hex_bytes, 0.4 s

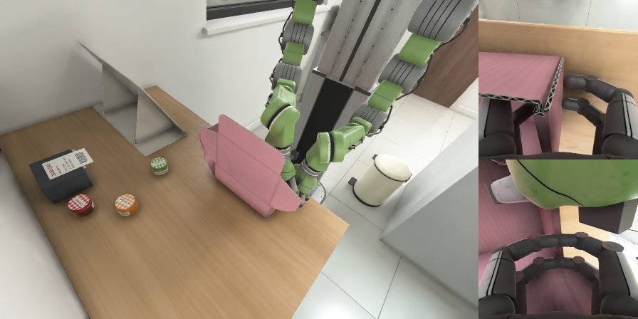R 171 540 365, 14 93 -33, 67 -34 -66, 0, tips 18 -5 127, 18 5 128, -18 5 130, -18 -5 130. L 225 612 434, -22 97 3, 74 19 -65, 13, tips 18 15 130, 18 -14 129, -18 -12 130, -18 12 130. Base. Camera 619, 8 72 69, 99 -11 0

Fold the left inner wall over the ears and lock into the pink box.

7A271357E82D7FA7F7D2080062091C800A7098D800A7C9B380057E9A780680E8097BF810808E0B8008008008008008008007F3806800822807800800800
